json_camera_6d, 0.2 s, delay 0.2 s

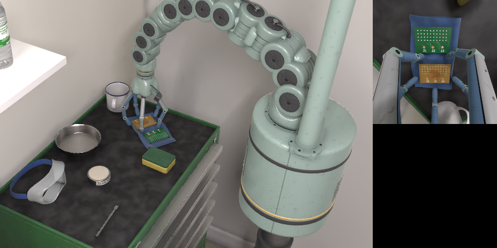R -148 -10 1923, -6 78 62, -92 -28 27, 92, tips 0 -52 192, 50 -16 192, 31 43 192, -31 42 192, -50 -16 192. Camera 1212, 6 -78 -62
{"arm": {"position": [-0.148, -0.010, 1.923], "rotation": [-0.384, 0.558, -0.735, -0.921, -0.282, 0.267], "gripper": 0.092, "thumb": [0.000, -0.052, 0.192], "index": [0.050, -0.016, 0.192], "middle": [0.031, 0.043, 0.192], "ring": [-0.031, 0.042, 0.192], "little": [-0.050, -0.016, 0.192]}}

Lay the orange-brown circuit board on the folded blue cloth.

{"arm": {"position": [-0.143, -0.041, 1.893], "rotation": [-0.384, 0.558, -0.735, -0.921, -0.282, 0.267], "gripper": 0.116, "thumb": [0.000, -0.066, 0.192], "index": [0.062, -0.020, 0.192], "middle": [0.039, 0.054, 0.192], "ring": [-0.039, 0.053, 0.192], "little": [-0.063, -0.020, 0.192]}}
